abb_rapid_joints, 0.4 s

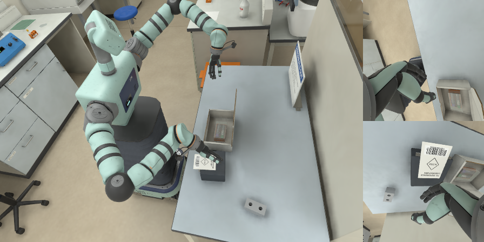R joints 72 71 -70 123 58 -83 -31, 558 -250 962, 88 -43 -20, 7 53 -85, 40, tips 13 13 105, 18 65 106, 3 66 105. L joints 120 74 -117 98 -65 80 -47, 497 215 1009, 25 -72 -65, 61 -41 68, 40, tips 12 -13 105, 18 -66 105, 3 -65 105. Torso joints 222. Base. Camera 620 -648 1762, -25 57 -78, 96 22 -16
T_ROB_R: MoveAbsJ [72.1,70.9,-69.8,123.4,57.9,-82.7,-31.2], vmax, fine, tool0;
T_ROB_R: g_MoveTo 39.8;
T_ROB_R: Set_thumb [12.5,13.2,104.6];
T_ROB_R: Set_index [17.6,65.4,105.6];
T_ROB_R: Set_middle [3.3,65.8,105.5];
T_ROB_L: MoveAbsJ [120.1,74.0,-116.8,97.8,-65.3,80.4,-46.5], vmax, fine, tool0;
T_ROB_L: g_MoveTo 40.0;
T_ROB_L: Set_thumb [12.4,-13.1,104.6];
T_ROB_L: Set_index [17.7,-65.9,105.2];
T_ROB_L: Set_middle [3.3,-65.3,105.2];
Set_torso [222.4];
Set_base [0.0,0.0,0.0];

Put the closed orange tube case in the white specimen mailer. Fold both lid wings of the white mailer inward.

T_ROB_R: MoveAbsJ [78.8,66.3,-69.0,114.6,82.1,-84.9,-34.1], vmax, fine, tool0;
T_ROB_R: g_MoveTo 40.0;
T_ROB_R: Set_thumb [12.6,12.6,104.6];
T_ROB_R: Set_middle [3.4,66.2,105.4];
T_ROB_L: MoveAbsJ [119.1,70.1,-117.3,93.6,-62.3,81.1,-31.4], vmax, fine, tool0;
T_ROB_L: g_MoveTo 39.5;
T_ROB_L: Set_thumb [12.3,-13.3,104.7];
T_ROB_L: Set_index [17.6,-65.2,105.9];
T_ROB_L: Set_middle [3.3,-66.1,105.9];
Set_base [-0.1,-0.2,0.0];
